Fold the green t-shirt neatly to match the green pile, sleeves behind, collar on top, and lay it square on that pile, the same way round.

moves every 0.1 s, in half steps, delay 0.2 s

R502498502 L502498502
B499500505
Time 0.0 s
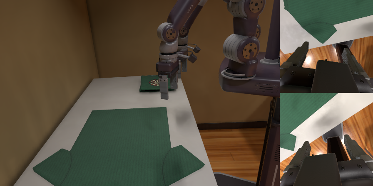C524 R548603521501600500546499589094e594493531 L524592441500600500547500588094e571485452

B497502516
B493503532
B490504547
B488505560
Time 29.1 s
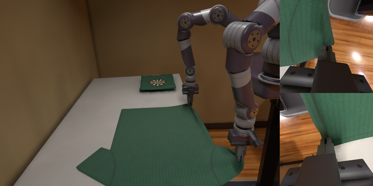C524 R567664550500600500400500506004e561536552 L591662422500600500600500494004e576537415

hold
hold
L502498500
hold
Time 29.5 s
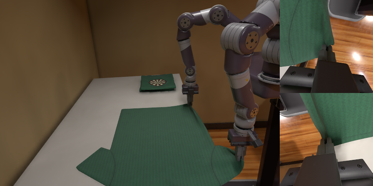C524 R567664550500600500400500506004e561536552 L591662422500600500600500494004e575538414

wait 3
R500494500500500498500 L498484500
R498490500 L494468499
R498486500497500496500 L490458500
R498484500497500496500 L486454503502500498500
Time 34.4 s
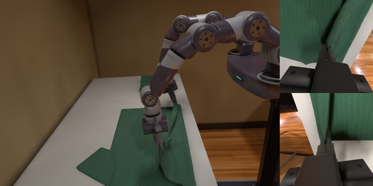C524 R544658551531595492405532504004e555539549 L509646427512599501599488494004e551537431

R494512501499500494500 L480546500500500500500
R496512501 L484544501
R498512500499500496500 L488540500500500500500
R500510500 L492534502
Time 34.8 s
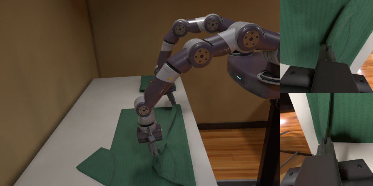C524 R542661551534594492406535504004e554544549 L504655427513599501599487494004e547550431

R500504500500500498500 L496520501
L500506500
R502498500
hold
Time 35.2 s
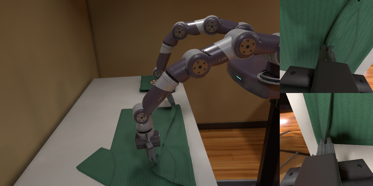C524 R542663551537593491407537504004e553547549 L502662427513599501599487494004e546559431

hold
hold
hold
R504496499
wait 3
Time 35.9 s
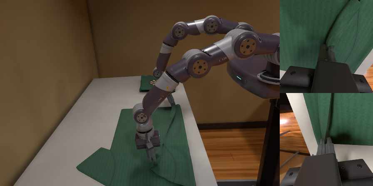C524 R542663551536593491407537504004e553547549 L502662427513599501599487494004e546559431

R500500500 L522464500
L542432498
L546430497502500498500
R500496502 L540450498501500494500
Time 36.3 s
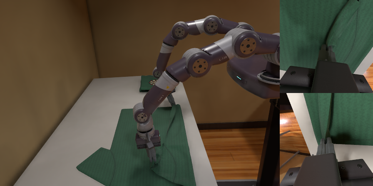C524 R542663551536593491407537504004e553547549 L502662427513599501599487494004e547556431

R498498500 L534464497500500492500
L528472499501500494500
R498498498 L512494498
L498518498
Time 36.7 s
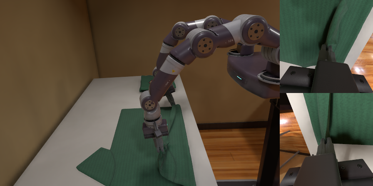C524 R541663551537593491407537504004e553547549 L512648427515599501599485494004e550541430

R500498500 L488532500
R500498500 L486534501500500500500
R498498500 L488536500
L488536502
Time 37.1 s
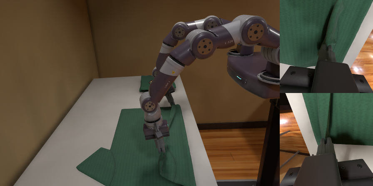C524 R541663551536593491407537504004e553547549 L512651426517599502598483494004e549544430

L490534502
R502498500 L490532500
L496520499
L500506500
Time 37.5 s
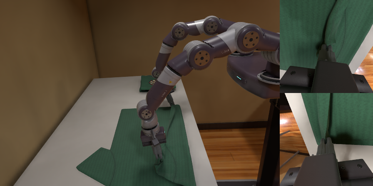C524 R540663551536593491407537504004e553548549 L508659427517598502598483494004e547553430

hold
hold
hold
hold
L510474500
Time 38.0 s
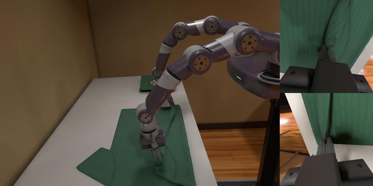C524 R540663551536593491407537504004e553548549 L508661427517599502598483494004e547556430

L520448498
R502498502 L524434499
L526436499
L532438498500500500500
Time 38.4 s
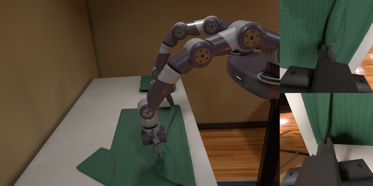C524 R540663551537593491407537504004e553548549 L510655426516599502599484494004e548550430

L538442497500500502500
L542444498500500502500
L544444497501500504500
L556444497499500506500
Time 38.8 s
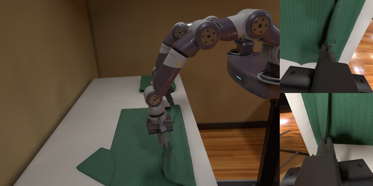C524 R540663551537593491407537504004e553548549 L515644426515599502599485494004e552535430

L567452497499500506500
R502498500 L551478498
L516508499
L471534500501500496500
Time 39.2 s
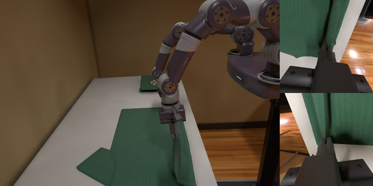C524 R540663551537593491407537504004e553548549 L528633426510600501599490494004e560519430

L439550502500500492500
L435558503500500492500
L444560505499500494500
L454562505500500498500
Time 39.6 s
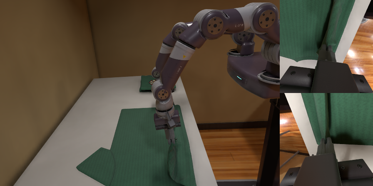C524 R540663551536593491407537504004e553548549 L520641426515599502599485494004e556527429

L464564503
L474554501
L484540499
L488532500
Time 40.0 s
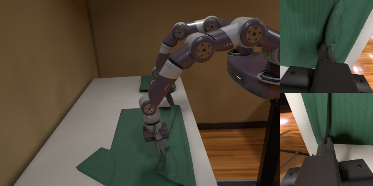C524 R540663551536593491407537504004e553548549 L511654427518598502598482494004e549545430

L492530500
L494518501
hold
hold
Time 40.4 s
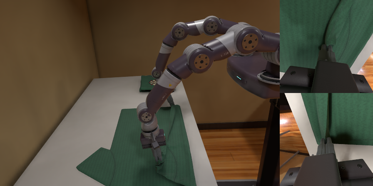C524 R540663551536593491407537504004e553548549 L508661426517599502598483494004e547555430

hold
L486494501498500502500
R500496500500500502516 L472494501499500506516
R498496500502500512500 L476496501500500510500
R496496501504500522531 L488498500498500513533
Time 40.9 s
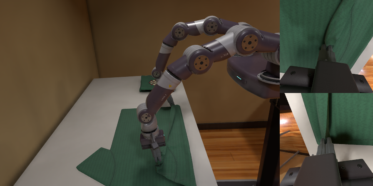C524 R540663551536593491407537504004e553548549 L507661427516599501599484494004e547556430

R496496501507500527500 L496496501499500515500
R496494501507500527519 L498496500499500515520
R496496499505500527500 L496496501499500515500
R496496499505500527500 L494498501498500513500
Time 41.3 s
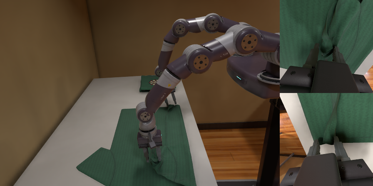C524 R539663552524597494403525505040e554542548 L503661427508600501600492494040e547555431

R498498500503500518500
hold
hold
hold
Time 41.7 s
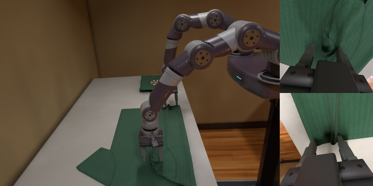C524 R538662551507600498400507506059e556537548 L502661427500600500600500494060e548552431

hold
hold
R496502501504500511500 L500502500500500510500
R490504500507500523500 L496506501500500520500
R486506501505500527500 L494508501499500525500
